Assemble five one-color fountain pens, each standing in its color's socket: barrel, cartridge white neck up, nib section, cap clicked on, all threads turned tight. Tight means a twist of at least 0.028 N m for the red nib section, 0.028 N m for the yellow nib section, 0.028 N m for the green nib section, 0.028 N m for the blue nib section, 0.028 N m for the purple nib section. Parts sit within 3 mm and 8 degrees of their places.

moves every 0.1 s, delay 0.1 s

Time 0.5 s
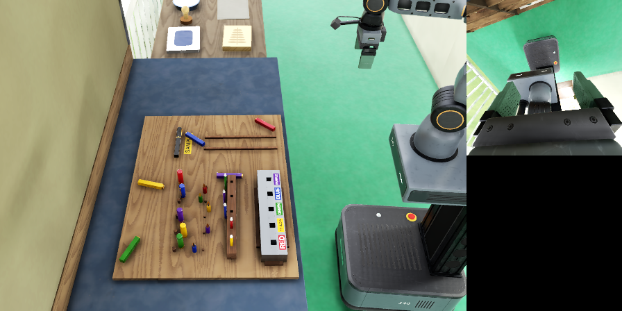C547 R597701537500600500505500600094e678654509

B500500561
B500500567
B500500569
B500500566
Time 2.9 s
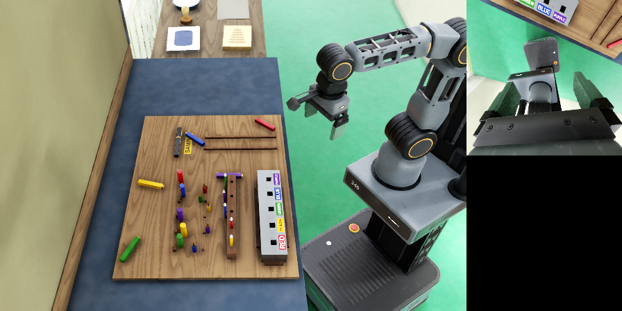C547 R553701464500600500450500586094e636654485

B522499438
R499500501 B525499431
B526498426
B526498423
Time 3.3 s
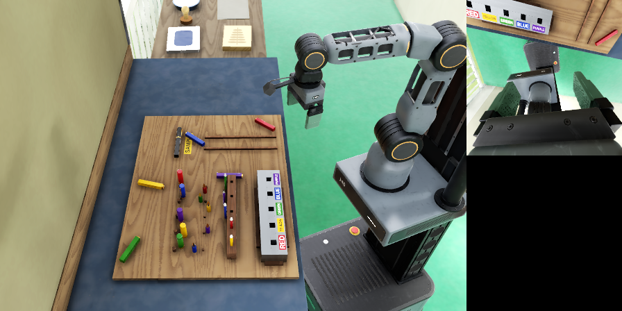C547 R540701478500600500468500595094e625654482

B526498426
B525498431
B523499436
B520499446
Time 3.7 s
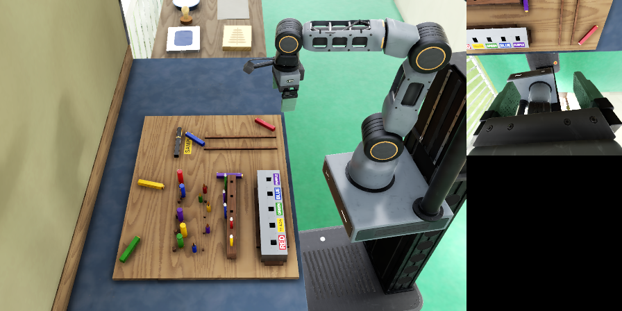C547 R530701495500600500489500599094e614654480

B516499457
B511499469
R501500499 B506500483
hold
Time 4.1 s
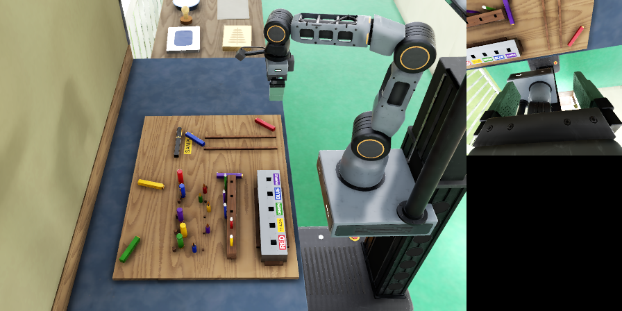C547 R526701504500600500499500600094e609654481

hold
hold
hold
hold
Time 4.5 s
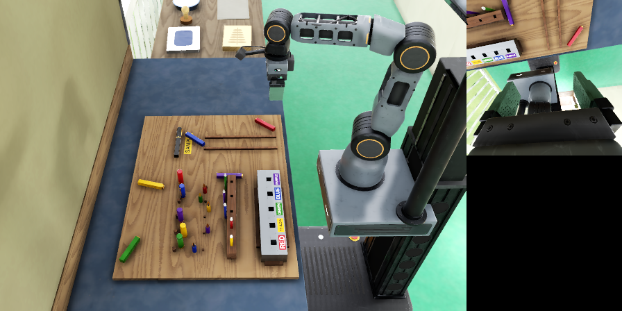C547 R527701504500600500499500600094e609654481

hold
R489501495500500500460
R476503490500500501460
R462509485500501503460
R454514482500503506500
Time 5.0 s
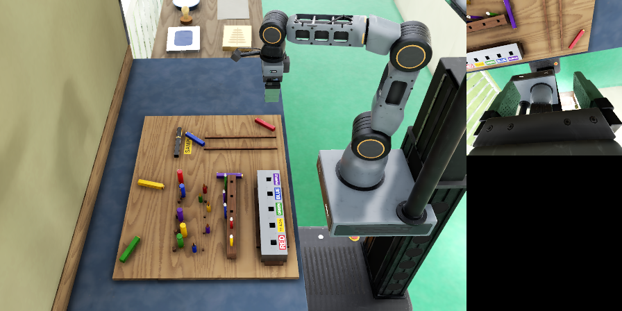C547 R519702501499600500499500600094e601653483

R451518480500503508460
R451519480500503509460
R451520481500504509460
R451521481500504509464
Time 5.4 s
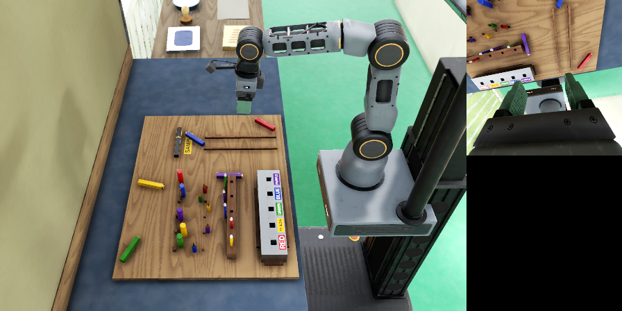C547 R498710492488599501504499600058e587654484

R452523481500503509500
R452523481500503509500
R452524481500504509500
R453525482501504510500
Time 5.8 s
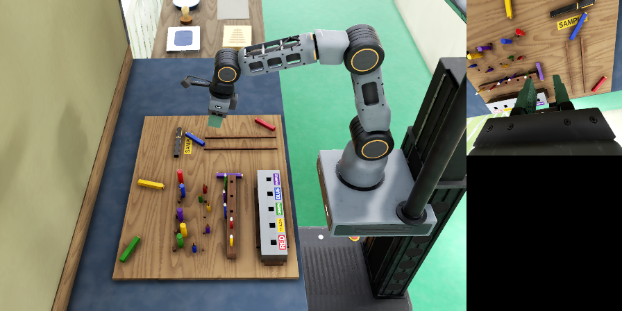C547 R477720484477597502509500600027e571658483

R454526482501503510500
R455527482501503509500
R455529483501504509500
R456530484501504509500
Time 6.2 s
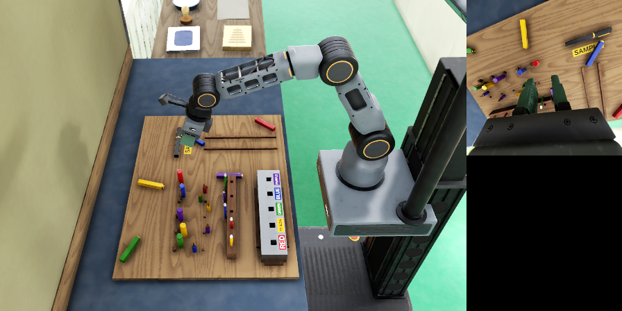C547 R457732476465593506515500599027e556666479

R458533484501503509500
R461535485501503509500
R467538488501502507500
R475538491501501505500
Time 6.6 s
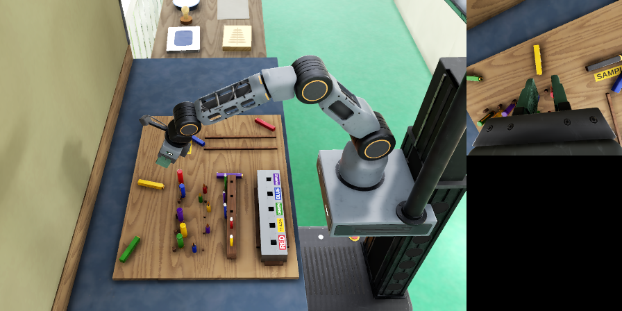C547 R440747470454588509520500598027e542679475

R485531495
R494521498
R499511500500501501500
hold
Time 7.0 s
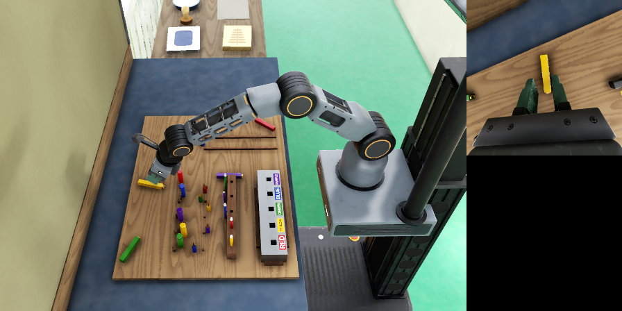C547 R434759468451587510520500598027e537685474

hold
hold
hold
R499505501500502500500
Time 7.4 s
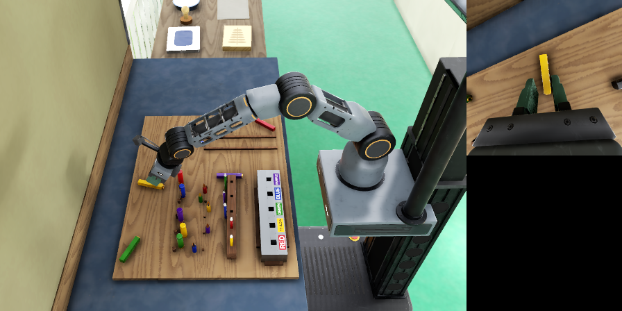C547 R434759468451587511521500598027e537685474

R499511502500504500500
R500515501500503500500
R500515500
R500512500
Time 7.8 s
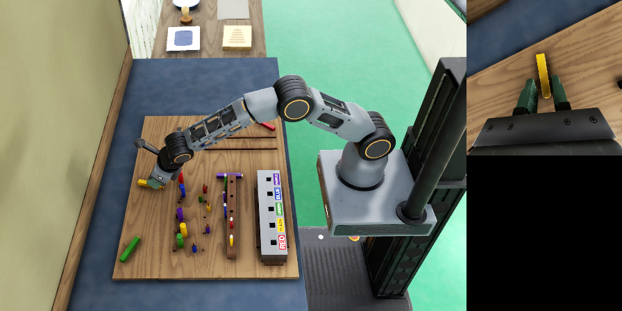C547 R434765468452587513525500597027e536687473

R500509500
R500505500
R500502500
hold
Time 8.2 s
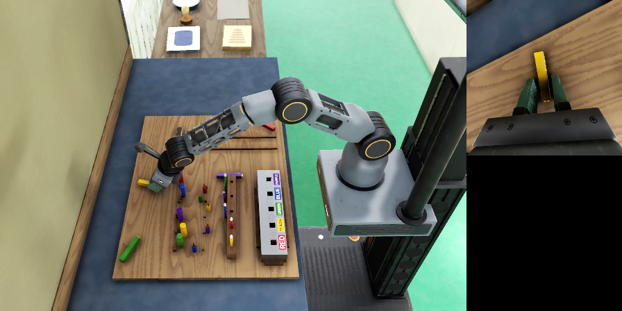C547 R434768468452587513525500597027e535688473

R500500500500500500483
hold
hold
hold
hold
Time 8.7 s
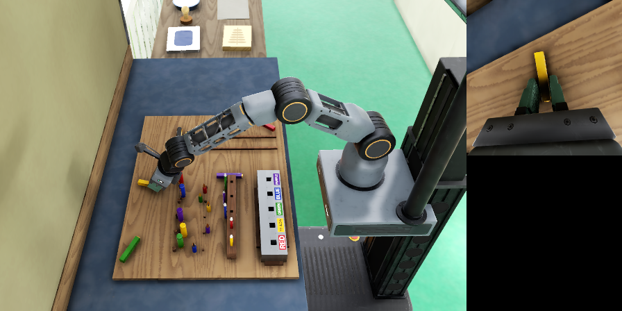C547 R434768468452587513525500597015e535688473

hold
hold
R500499500500500500496
R500499500500500500505
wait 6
R502488500499501499500
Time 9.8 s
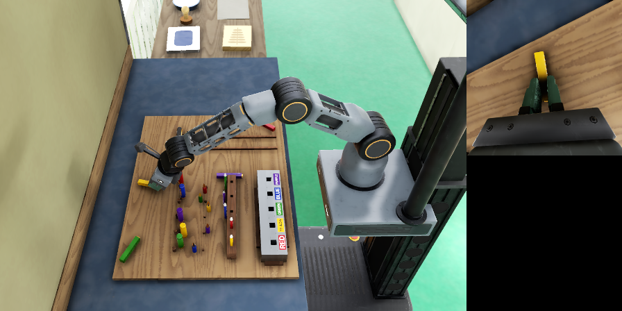C547 R434767468452587513525500597014e535688473

R504475499499503497500
R512464496498507492500
R521459492495512486500
R532461488492517480500
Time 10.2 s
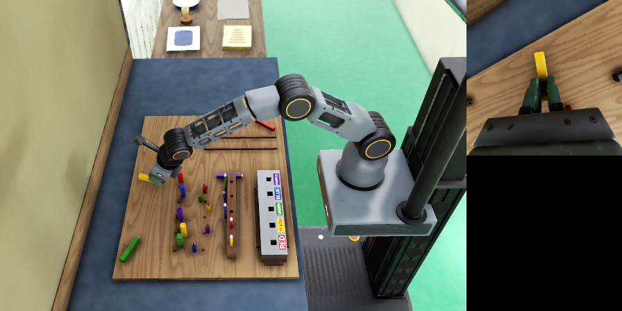C547 R438756467460591513532500595014e538683473

R541467484490520477500
R546473481487521477500
R550479479485522478500
R551484477484522479500
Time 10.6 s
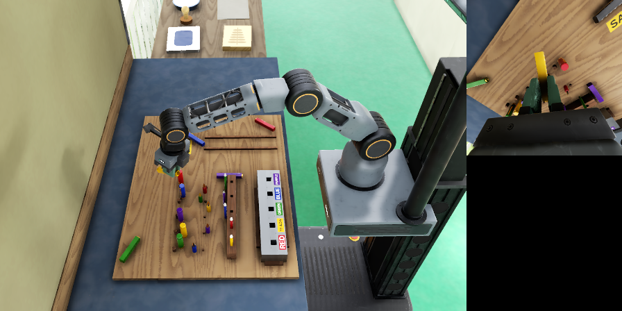C547 R456742459493600504559501581014e543678473

R552488476482521480500
R552491475480521482500
R552493475479522483500
R551496475478522485500
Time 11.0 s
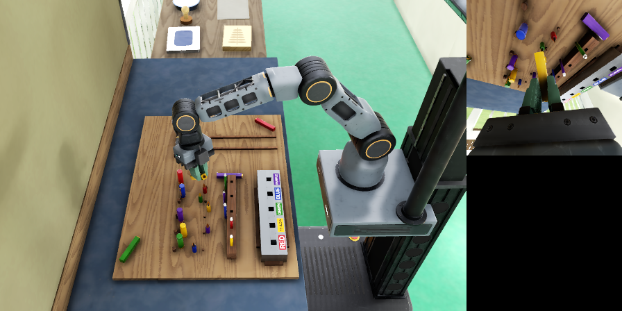C547 R478737448517595474582501558014e553669475

R550498475477522487500
R550499475476521489500
R549501475475521491500
R548504476475521493500
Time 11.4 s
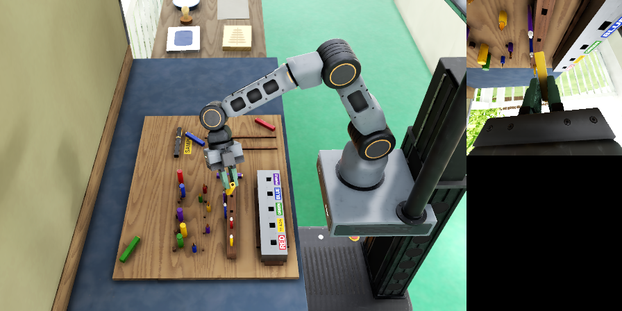C547 R499736437518576438596501529014e568660479

R546506477477520495500
R542509480482516497500
R537512484488510499500
R526513490494505499500
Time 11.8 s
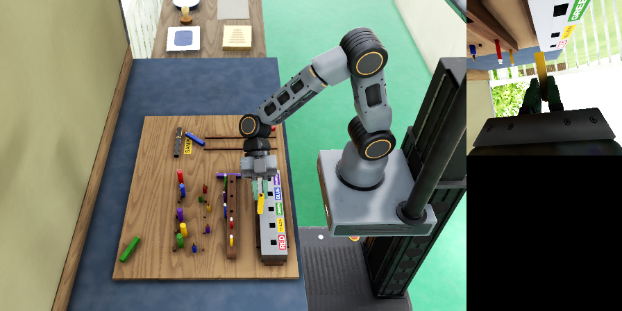C547 R518739427502553415600500503014e580655480

R514513495
R505508498
hold
hold
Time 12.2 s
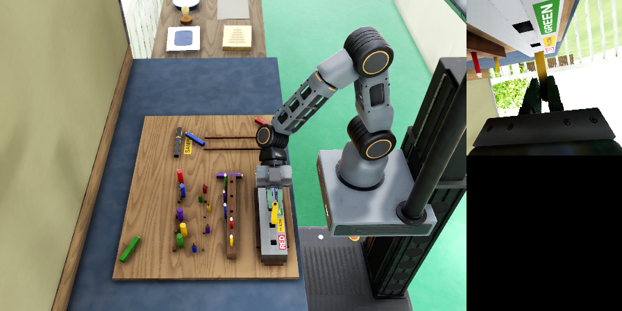C547 R524743425500550413600500500014e580655479

hold
hold
R500500500
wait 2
R499505499500500501500
R497510499500500502500
R498511499
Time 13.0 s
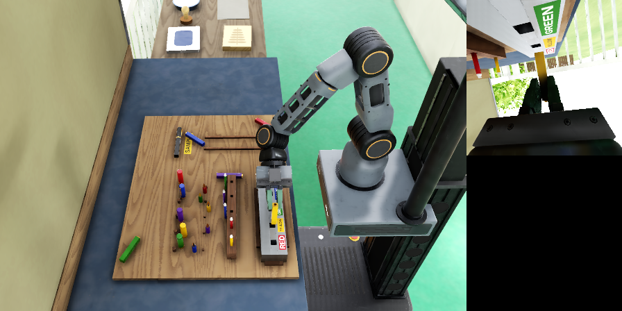C547 R523745425500550413600501500014e578656479

R499510500
R500513500
R500516500
R500515500
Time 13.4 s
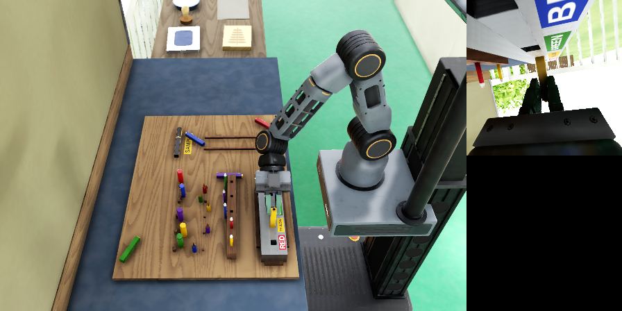C547 R523750425500550413600501500014e573658478

R500510501500501500513
R500505501
hold
hold
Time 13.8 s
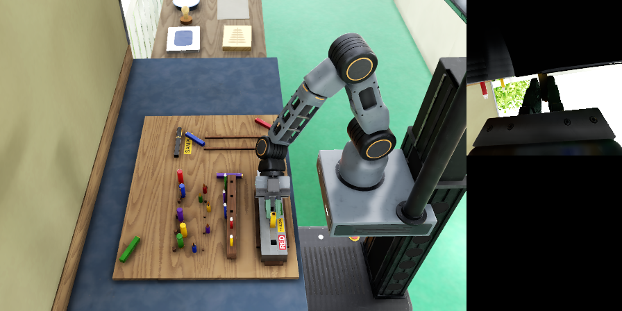C547 R523754425499550413600501500014e571659477

hold
hold
hold
hold
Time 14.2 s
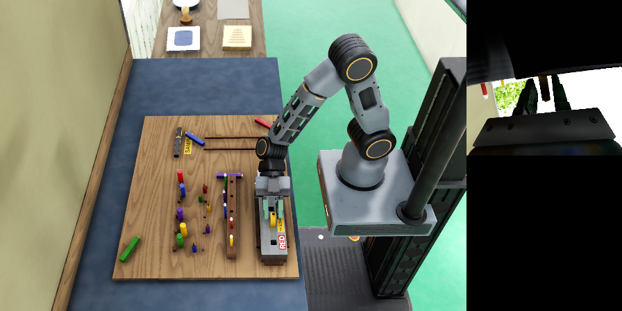C547 R523754425499550413600501500027e571659477

hold
hold
hold
R500488500
R500477500
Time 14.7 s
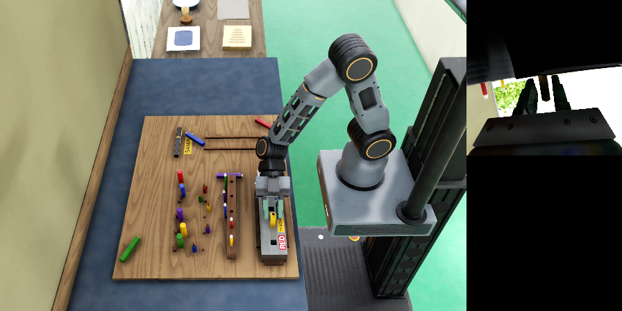C547 R523753425499550413600501500027e573658478

R501473500
R500475503
R499482515500498500500
R499491530501497500500
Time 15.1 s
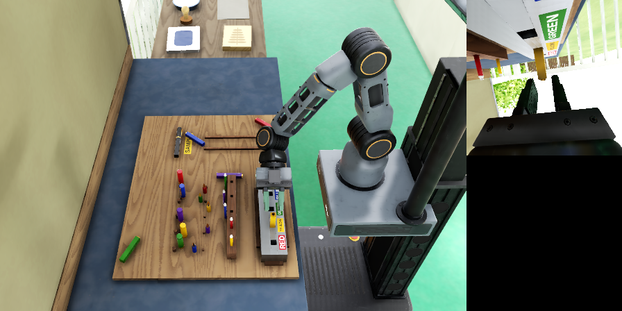C547 R523742426499550413600502500027e581655480

R499498543502494500500
R499500550502490500500
R499502553503487500500
R500504553504486500500
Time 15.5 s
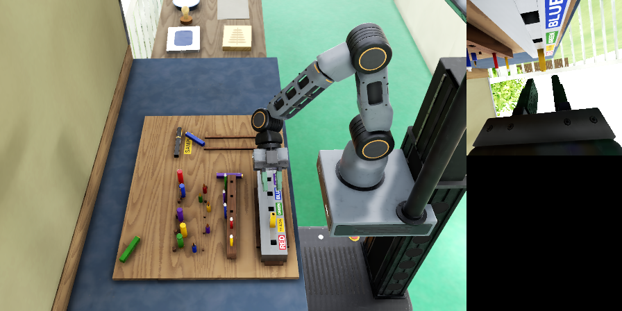C547 R523741445508552415599502511027e579656485

R500505553504485501500
R500505554504485501500
R499505554504485501500
R499506554503486501500
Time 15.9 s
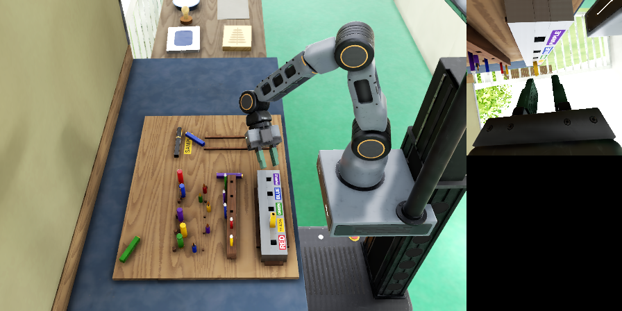C547 R523743469525557422595502532027e571659491

R500507554503486501500
R500507554504485501500
R499508554504485502500
R499508554503485502500
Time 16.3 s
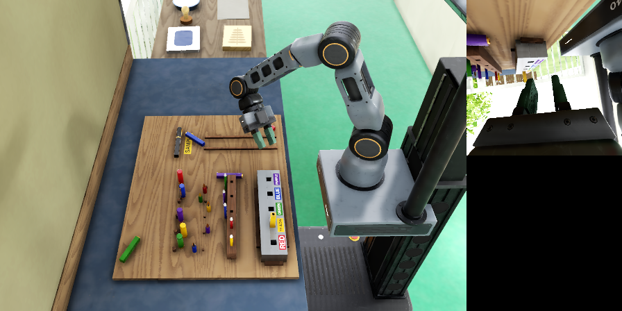C547 R523745493540562432586501551027e564663500

R499509554503485502500
R499510553503486502500
R499511553503486502500
R498512553503487502500
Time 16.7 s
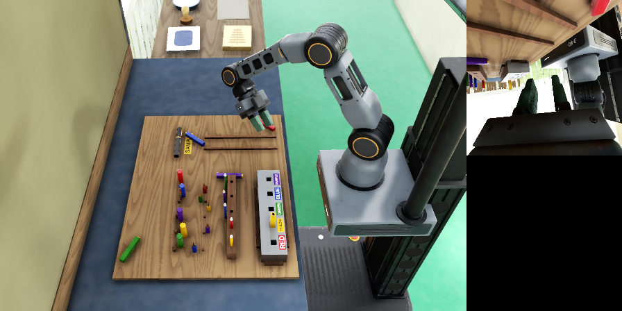C547 R523749516551566444574501568027e558670509

R498515549502489502500
R498516543501492501500
R499517529
R499516514
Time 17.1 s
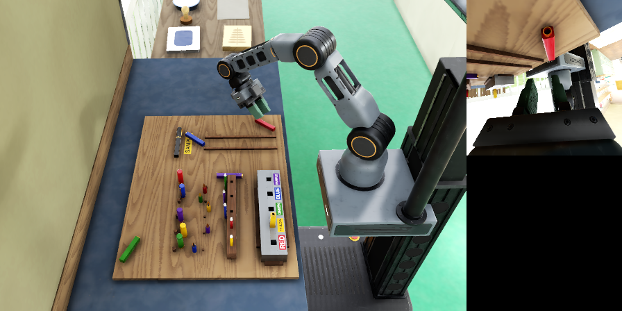C547 R522755536556568453564501577027e553678517

R500510504500499501500
hold
R500500500
hold
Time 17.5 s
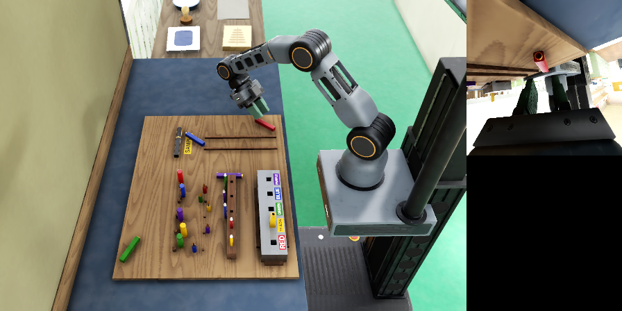C547 R522758538556568453563501577027e552679518

hold
hold
R500509500
R501518501500501499500
R501520501
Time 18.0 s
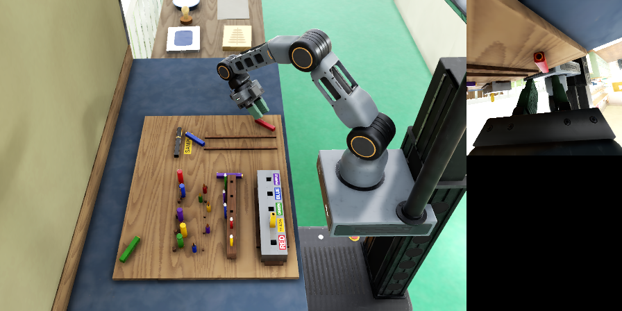C547 R522761538556568453563501577027e551681519

R500515500
R500508499
hold
hold
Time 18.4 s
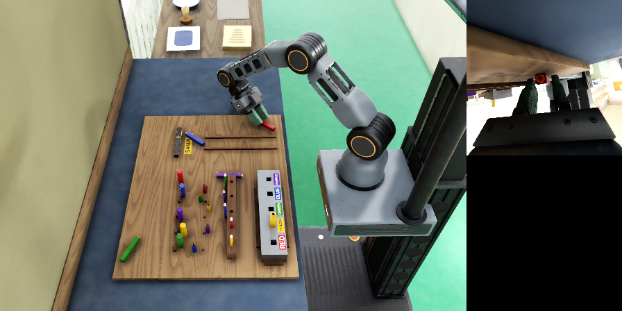C547 R522766538556568453564501577027e550683520

R500500500500500500483
hold
hold
hold
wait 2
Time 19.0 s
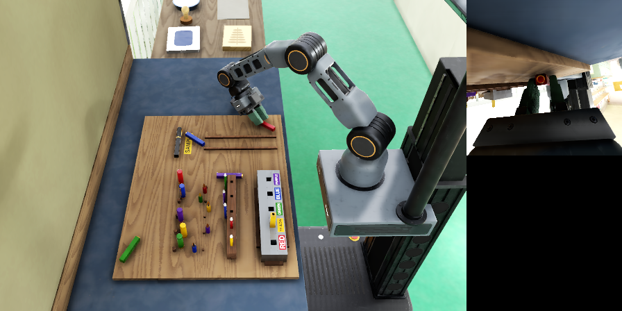C547 R522766538556568453564501577015e550683520

hold
hold
R500500500500500500495
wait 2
R500487500
R500473497501499501500
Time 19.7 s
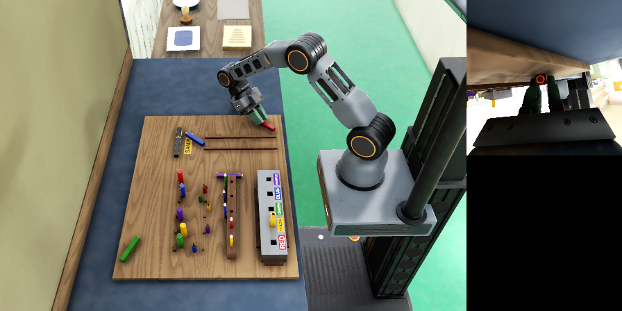C547 R522764538556568453564501577014e550682519

R501462487503498503500
R502459475505497506500
R503462465507495510500
R503468458509493513500
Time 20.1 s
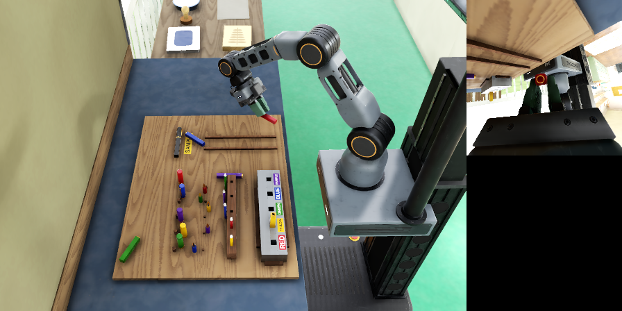C547 R523748529552576461560500580014e560668508

R502474455510492514500
R502477453510491516500
R502480451509491517500
R501483450509492517500
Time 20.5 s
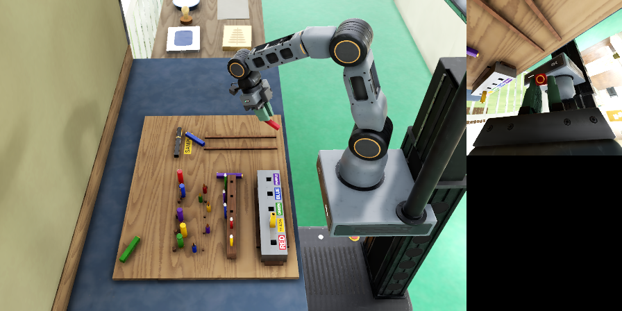C547 R524737508535591480548500588014e579656491

R501486449508492517500
R501487448508492518500
R501488448507492518500
R500489447506491518500
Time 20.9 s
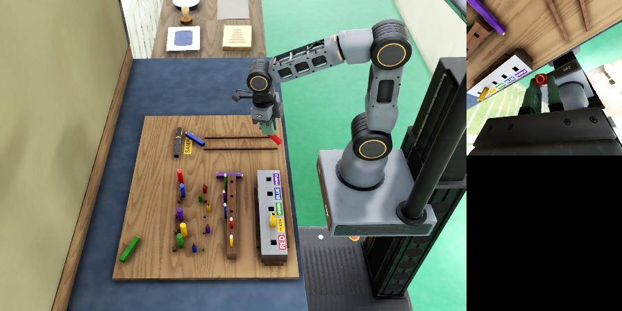C547 R524731485511599496537499593014e598653483

R500491447506491518500
R500493446505491519500
R500494445504491519500
R500495445504492519500
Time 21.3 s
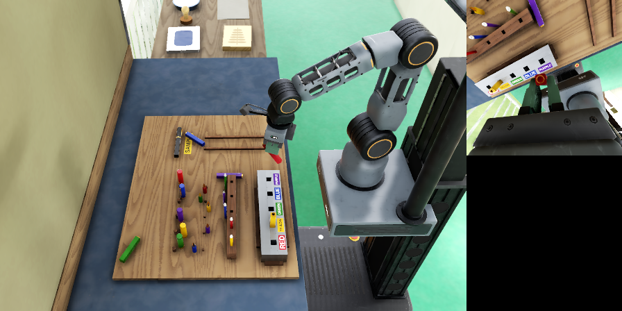C547 R524728462483598505524499597014e609654487

R500497444504492519500
R500500444503491519500
R500503444502491519500
R500505444502491519500
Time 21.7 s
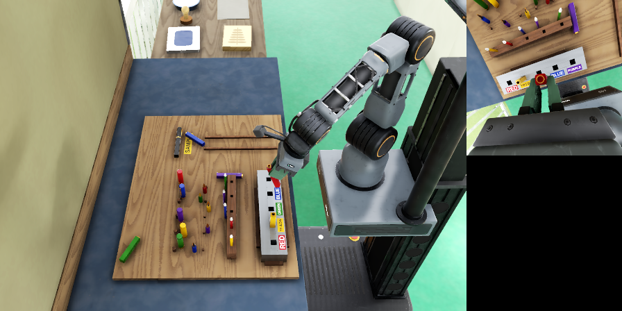C547 R524728438455589507512499599014e605653489

R500509444501492519500
R500515446500492517500
R501524453500494512500
R501531464500496508500
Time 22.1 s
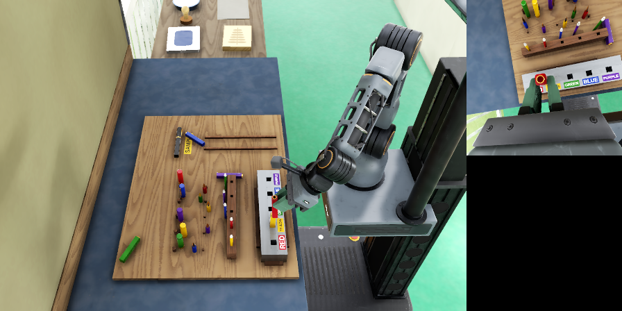C547 R525734415435576502502499600014e596653477

R500529479
R500522491499499502500
R499512498
hold
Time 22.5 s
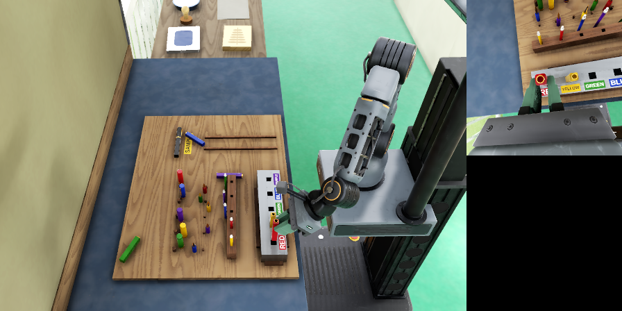C547 R525744410431573500500500600014e592655468

hold
R500500500
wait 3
R500505499
R500510499501500499500
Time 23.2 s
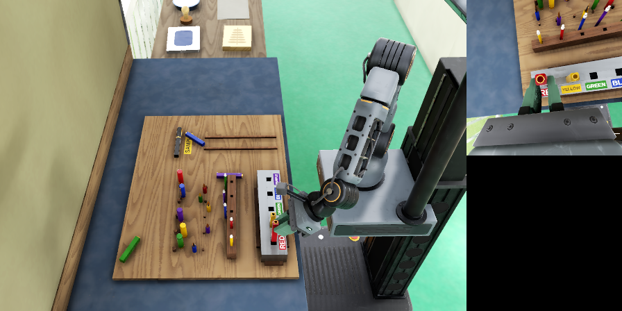C547 R525744410432573500500500600014e591655468

R500512499
R500511500500500500500
R501513501
R500515500
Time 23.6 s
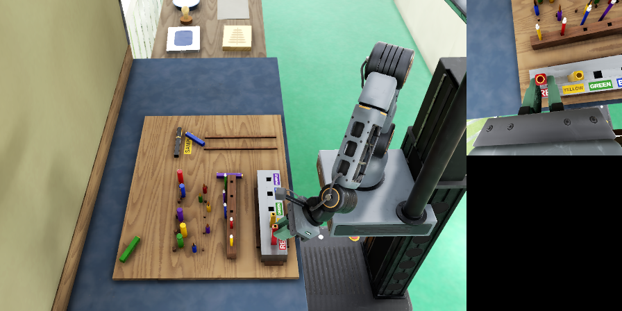C547 R525749409432573501500499600014e589656464

R500514499
R500511500500500500513
hold
hold
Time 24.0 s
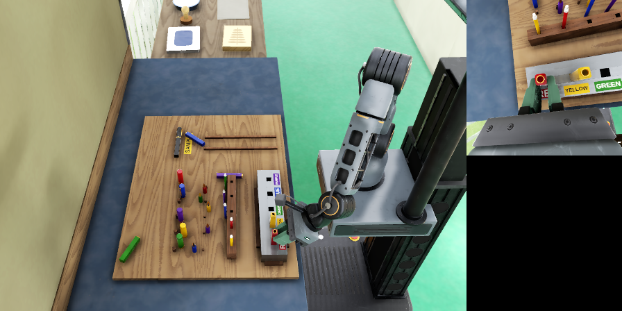C547 R525755409432573501500499600014e588657461

hold
hold
hold
hold
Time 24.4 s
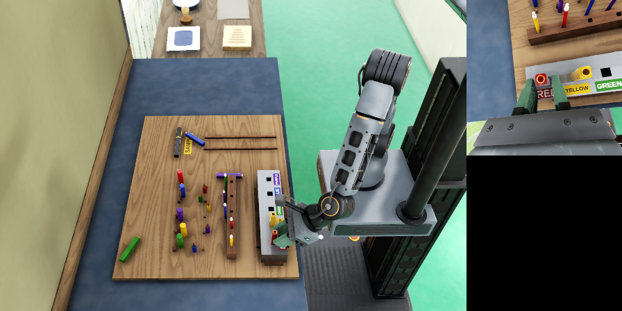C547 R525755409432573501500499600027e588657461

hold
hold
R500490500
R500479500
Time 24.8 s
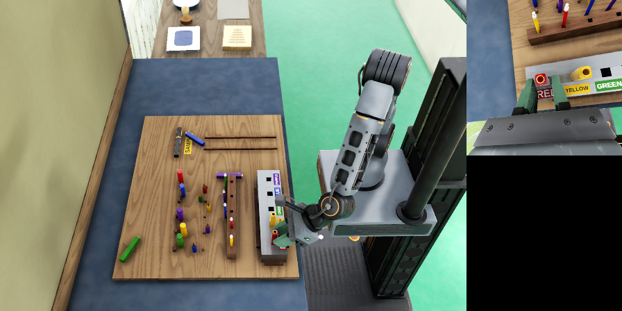C547 R525754409432573501500499600027e588657462

R500466501
R500457500
R500452500
R500453500
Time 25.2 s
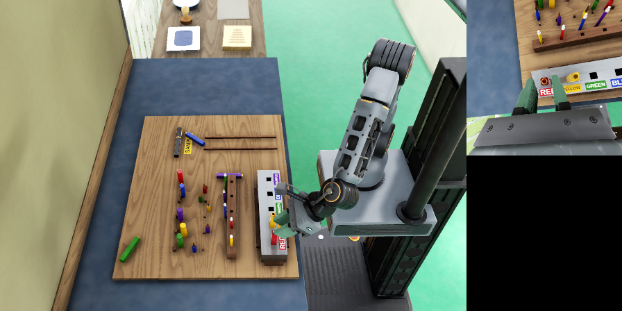C547 R525738409432573501500499600027e594654473

R500457500
R499462500
R499471500
R500481500
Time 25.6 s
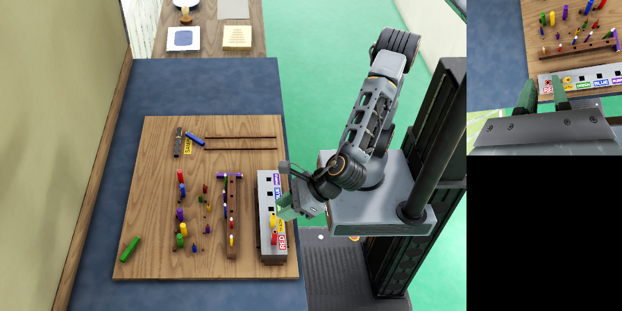C547 R525720409432573501500499600027e597653479

R500491500
hold
hold
B499500499
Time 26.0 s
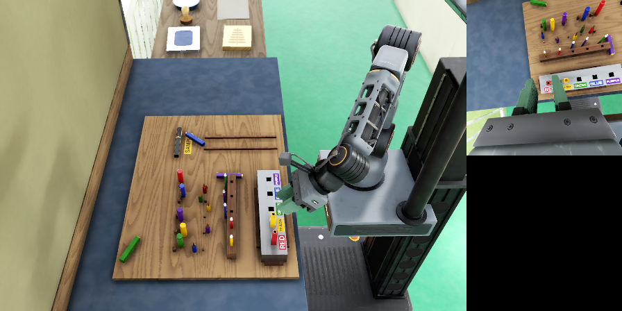C547 R525717409432573501500499600027e598653480

B490500489
B477501474
R502499501 B468501463
B471501468
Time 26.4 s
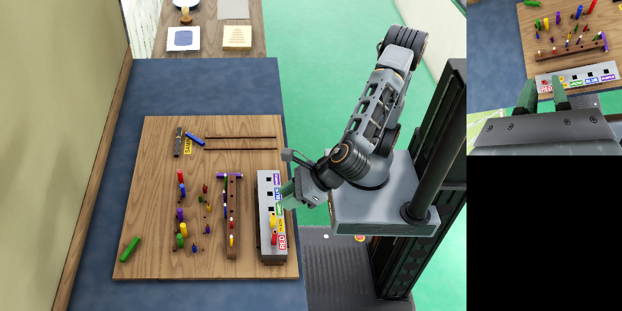C547 R529717416432573506507499600027e606653481

B484500484
B499500505
B509500527
R500500499 B515501543
